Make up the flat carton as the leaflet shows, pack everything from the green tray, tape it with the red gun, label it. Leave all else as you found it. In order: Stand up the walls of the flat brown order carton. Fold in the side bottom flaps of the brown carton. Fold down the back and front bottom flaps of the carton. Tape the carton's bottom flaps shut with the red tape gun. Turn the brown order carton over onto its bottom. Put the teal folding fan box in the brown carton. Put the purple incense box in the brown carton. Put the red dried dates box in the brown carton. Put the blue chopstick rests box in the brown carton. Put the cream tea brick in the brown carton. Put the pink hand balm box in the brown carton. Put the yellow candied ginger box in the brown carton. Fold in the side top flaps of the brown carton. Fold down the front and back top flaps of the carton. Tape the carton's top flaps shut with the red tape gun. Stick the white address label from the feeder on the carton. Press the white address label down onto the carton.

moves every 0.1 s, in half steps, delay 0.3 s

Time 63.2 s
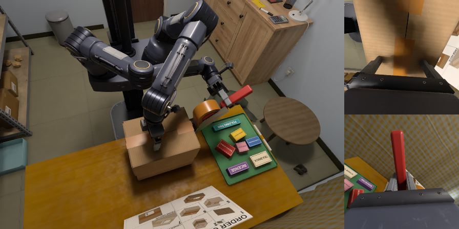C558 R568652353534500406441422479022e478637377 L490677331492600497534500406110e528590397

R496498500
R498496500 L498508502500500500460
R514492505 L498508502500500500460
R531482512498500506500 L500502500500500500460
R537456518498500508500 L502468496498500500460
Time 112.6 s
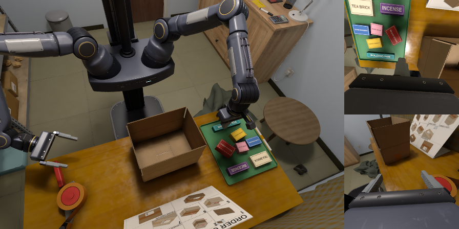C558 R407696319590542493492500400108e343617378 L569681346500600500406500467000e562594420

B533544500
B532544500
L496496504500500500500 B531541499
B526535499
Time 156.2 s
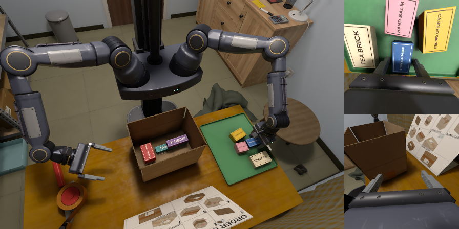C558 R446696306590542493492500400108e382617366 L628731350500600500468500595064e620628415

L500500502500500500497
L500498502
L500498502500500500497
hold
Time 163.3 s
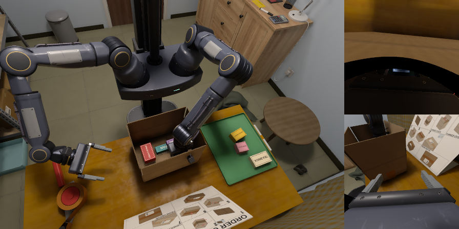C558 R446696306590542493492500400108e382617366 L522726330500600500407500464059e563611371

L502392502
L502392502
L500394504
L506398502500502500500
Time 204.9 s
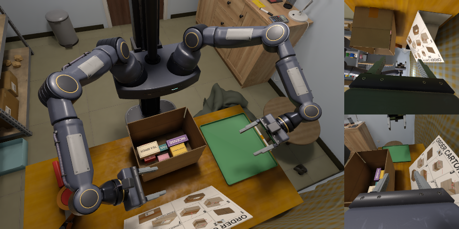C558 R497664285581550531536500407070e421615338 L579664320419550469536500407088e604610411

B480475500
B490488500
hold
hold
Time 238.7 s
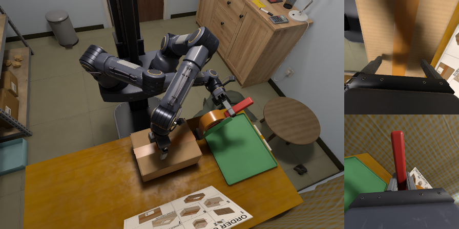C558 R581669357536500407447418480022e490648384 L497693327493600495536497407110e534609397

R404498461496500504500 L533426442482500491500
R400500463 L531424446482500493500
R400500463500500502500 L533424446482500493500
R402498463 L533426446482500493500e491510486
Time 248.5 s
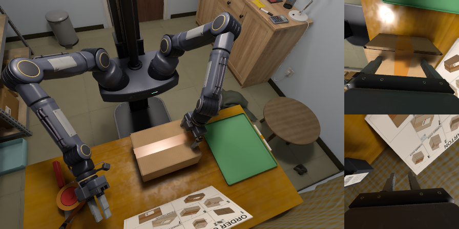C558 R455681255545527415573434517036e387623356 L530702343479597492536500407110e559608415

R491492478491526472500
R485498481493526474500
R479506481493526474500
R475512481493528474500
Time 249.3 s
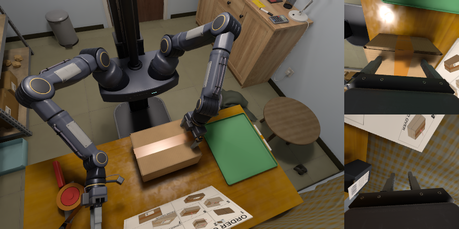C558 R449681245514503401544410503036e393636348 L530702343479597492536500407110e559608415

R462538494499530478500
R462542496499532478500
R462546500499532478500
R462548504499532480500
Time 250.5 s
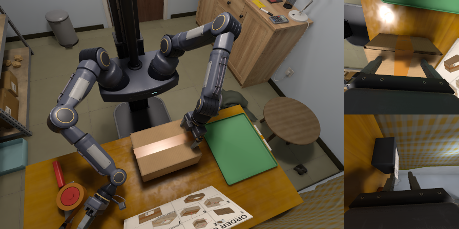C558 R425710245450508414498400492036e405665340 L530702343479597492536500407110e559608415

hold
hold
hold
hold
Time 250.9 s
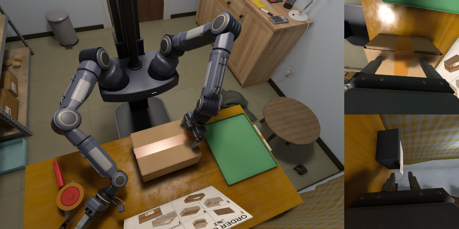C558 R423713246444510418494401491036e406668340 L530702343479597492536500407110e559608415

R500498500
R498498500
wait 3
R489500485
R478502467
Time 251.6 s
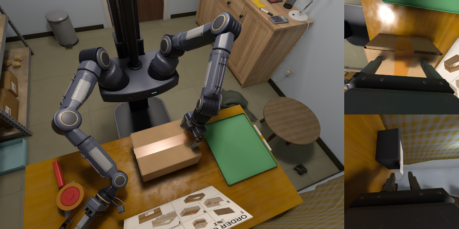C558 R423713246444510418494401491036e406668340 L530702343479597492536500407110e559608415

R474504461
R476504465
R485500481
hold
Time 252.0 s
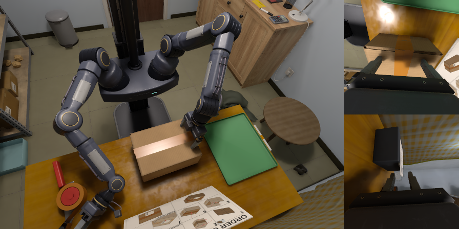C558 R419714240444510418494401491036e408670340 L530702343479597492536500407110e559608415

hold
R500498502
R500498502500500500464
hold
hold
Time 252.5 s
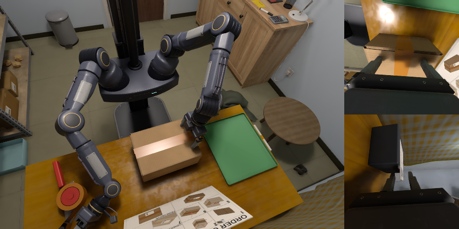C558 R417714237444510418494401491036e408671340 L530702343479597492536500407110e559608415

hold
hold
hold
R500498502
R497482512
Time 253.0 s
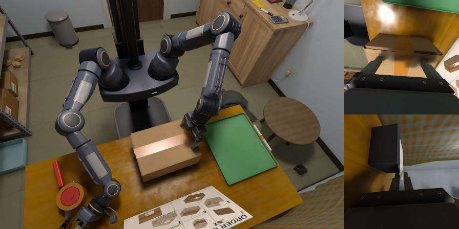C558 R417714237444510418494401491000e408671340 L530702343479597492536500407110e559608415

R491462524
R490450531e456458506
R489448529e460460508
R492430536500498500500e457440512 L500514502
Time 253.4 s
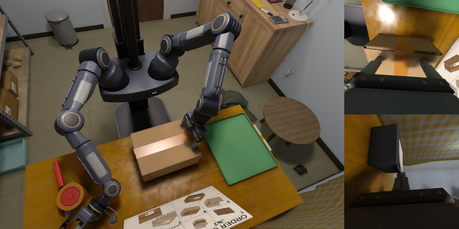C558 R417712239444510418494401491000e404666341 L530702343479597492536500407110e559608415

R496416546500494500500e451426519
R517422553502482504500e449424525
R541440552502470506500e455434526
R555458553502466506500
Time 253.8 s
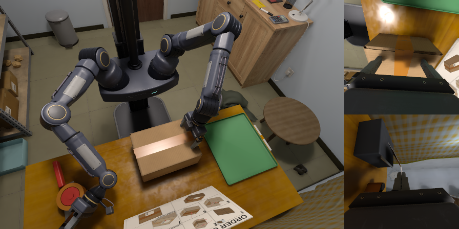C558 R415701245445511417494401491000e397658342 L530702343479597492536500407110e559608415

R559466557504464506500
R563470561504462506500
R563474563502462506500
R566476567502462506500
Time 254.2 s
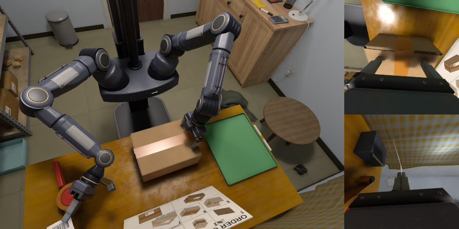C558 R424686258465511407501401488000e386640349 L530702343479597492536500407110e559608415

R568478571502462506500e481464527
R568480573502464506500e483470523
R570484576500462506500
R570488578500462506500
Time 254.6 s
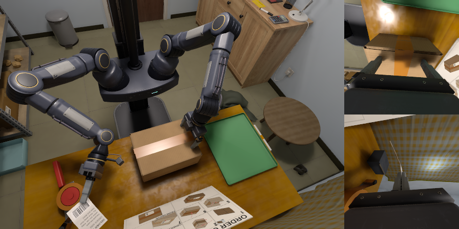C558 R438681273492512401509401487000e381630356 L530702343479597492536500407110e559608415

R570490580500464506500
R572494584500462506500
R570498584500462506500
R571500586498462506500
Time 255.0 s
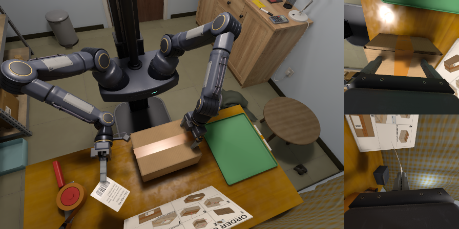C558 R451678287516513402516402489000e379625359 L530702343479597492536500407110e559608415

R571504592498462506500e502500500
R567508593500462506500e502506496
R563510593500462506500e506508494
R561512597498462506500
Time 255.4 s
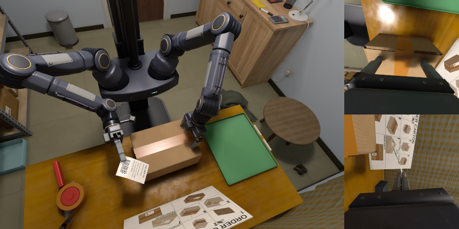C558 R469677309546514412523403496000e380622361 L530702343479597492536500407110e559608415

R557514599498462506500
R553514603498462506500
R545514596498466504500
R527508561498478502500
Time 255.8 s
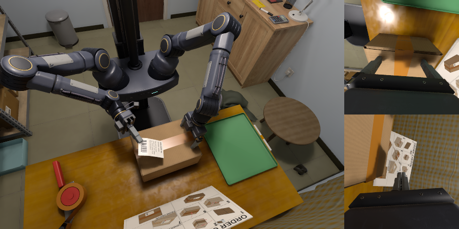C558 R481680327565516426527404503000e381623360 L530702343479597492536500407110e559608415

R509502518
R502500502500498500500
R500500500
hold
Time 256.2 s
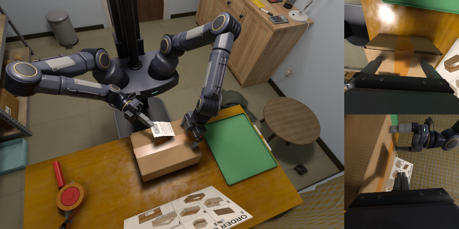C558 R490682346581518444529405511000e384626356 L530702343479597492536500407110e559608415

hold
hold
R500512500
R500524500
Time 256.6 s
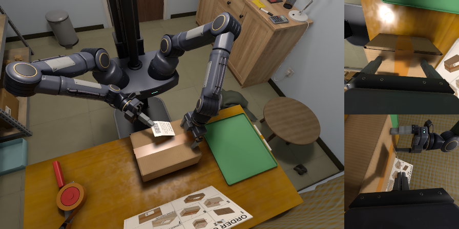C558 R490682346581518444529405511000e384626356 L530702343479597492536500407110e559608415

R502528500
R500528500498500504500
R498526500495500514500
R496526500491500524500
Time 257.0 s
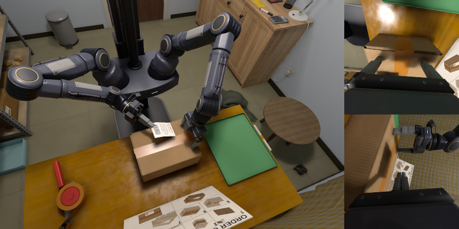C558 R490687346581518444529405511000e385631353 L530702343479597492536500407110e559608415

R496522500489500529500
R496520500489500529500
R496520500489500529500
R496518498489500527500
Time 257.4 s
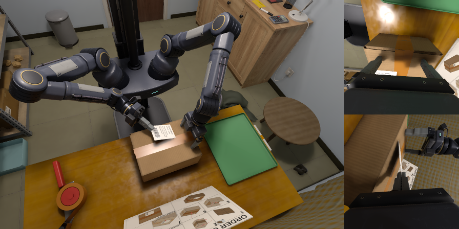C558 R490692345578525443541410516000e388629353 L530702343479597492536500407110e559608415

R496512498493502518500
R498504500
hold
hold
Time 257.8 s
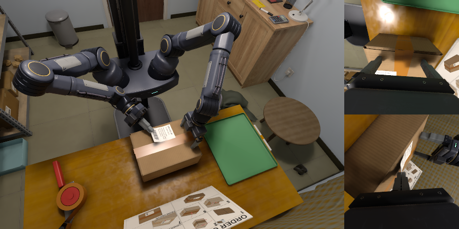C558 R489696345572536441558422523000e396622354 L530702343479597492536500407110e559608415

R498498500500500500514
hold
hold
hold
R498498504
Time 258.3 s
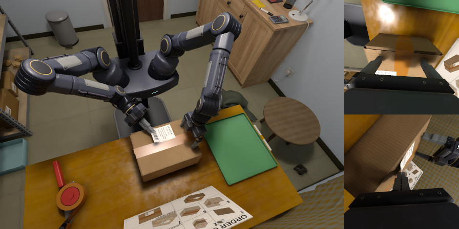C558 R489697345571537441559422523003e397620354 L530702343479597492536500407110e559608415

R489492513
R477488521
R471484526
R473486525
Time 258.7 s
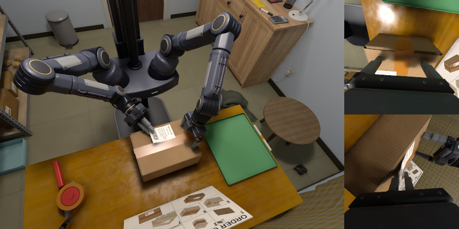C558 R488696345571537440559422522014e396620355 L530702343479597492536500407110e559608415

R483490515
hold
hold
R502500502
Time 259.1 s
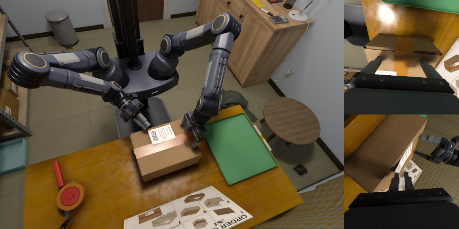C558 R482693350571537440559422522014e393616359 L530702343479597492536500407110e559608415

R502500500502498500486
R512500493514492503500
R521498487526488507500
R525496485532484508500
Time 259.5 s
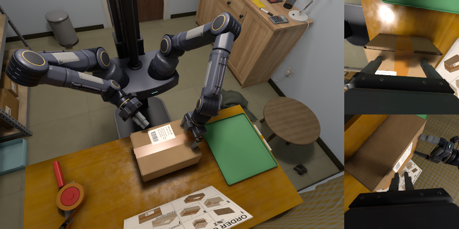C558 R483693350571537441559422522014e392616359 L530702343479597492536500407110e559608415

R525496485534482508500
R523494485534484508500
R523494487534484506500
R525496487534482506500
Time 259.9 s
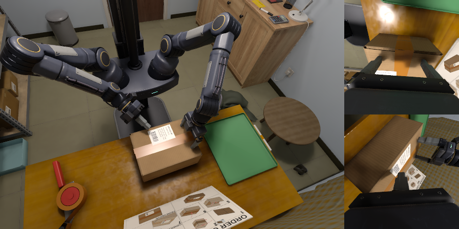C558 R486693347574549454561422514000e389608367 L530702343479597492536500407110e559608415

R529498488532482508500
R548504502527486511500
R567514517521490513500
R579524526513494513500
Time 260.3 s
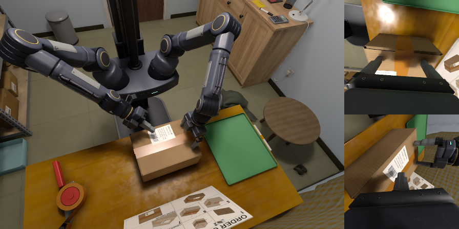C558 R493692343575563481564423500000e391605369 L530702343479597492536500407110e559608415

R578532528505498512500
R545532518500500508500
R512528505
R482516495
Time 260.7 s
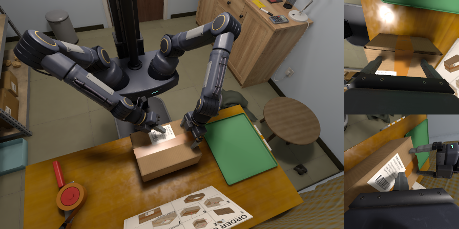C558 R506695346571571495570429495000e407603366 L530702343479597492536500407110e559608415

R463506490
R453504484
R451504483
R451504483
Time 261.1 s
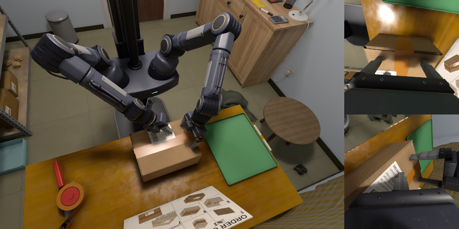C558 R511700347568573495573432495000e415604364 L530702343479597492536500407110e559608415

R451504483
R451504483
R451504483
R451504483
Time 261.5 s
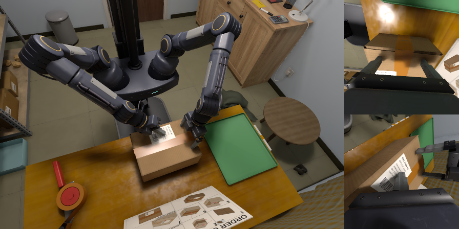C558 R501700344569572495572431495000e403606364 L530702343479597492536500407110e559608415

R455504484
R469504490
hold
hold
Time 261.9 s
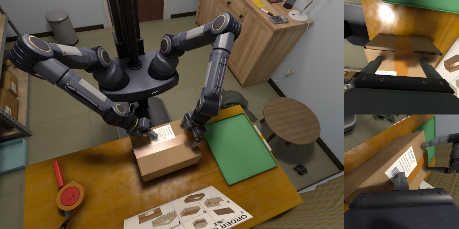C558 R493700341569572495572431495000e397607365 L530702343479597492536500407110e559608415

hold
R478466493500500502540 L512474505
R457432488 L527440511
R437432489 L549434521e512478545
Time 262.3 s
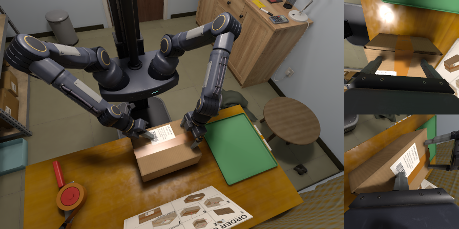C558 R490701340569572495572431495000e395607366 L530702343479597492536500407110e559608415

R419454486 L574454532e522488547
R413468480 L590470531e524494543
R409470481 L592474533
R409472483 L588476533
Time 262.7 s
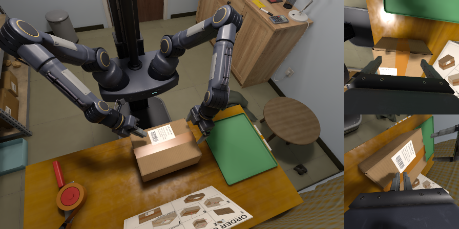C558 R477688336568573495573432494023e386600378 L541691347479597492536500407110e561604424

R409474481 L590476533
R411474481 L590476533
R415476482 L584478532
R447484491 L551486521
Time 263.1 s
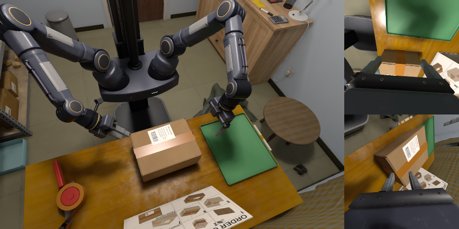C558 R457682332568573495573432494040e379597389 L561685354479597491536500407110e565603433

L516496507
R500500500
hold
hold
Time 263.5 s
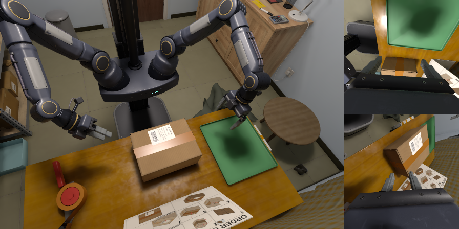C558 R445678329568573495573432495040e378595394 L573682358479597491536500407110e566603436

hold
hold
R498500502
hold
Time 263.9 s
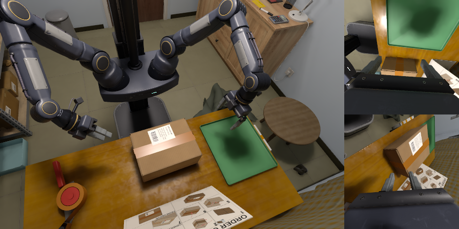C558 R445679329568573495573432494040e378595394 L573682358479597492536500407110e566603436

hold
R500500502
hold
hold
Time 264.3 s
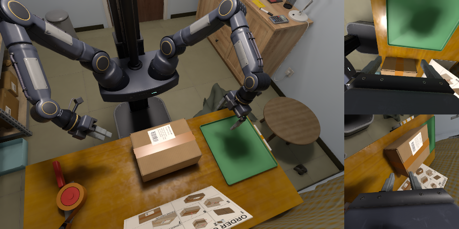C558 R445679329568573495573432494040e378595394 L573682358479597492536500407110e566603436

done
